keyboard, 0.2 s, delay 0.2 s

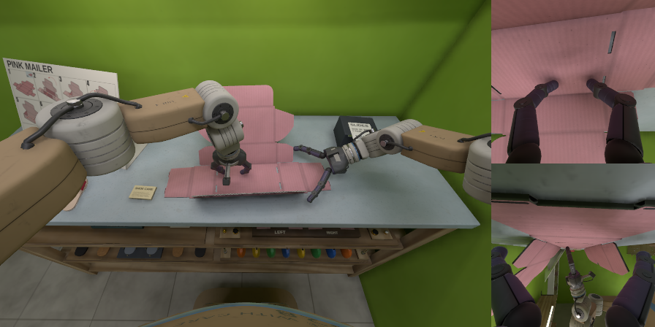R 171 512 387, -85 53 -4, 5 0 -100, 126, tips 0 -102 126, 0 102 129. L -43 512 394, 1 96 28, -100 1 2, 45, tips 0 30 146, 0 -32 147. Base. Head 0 50. Camera 532, 0 77 64, 100 0 0

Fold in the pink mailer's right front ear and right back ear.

R> a7 L> z10 thumb 0 2 0 index 0 1 -1
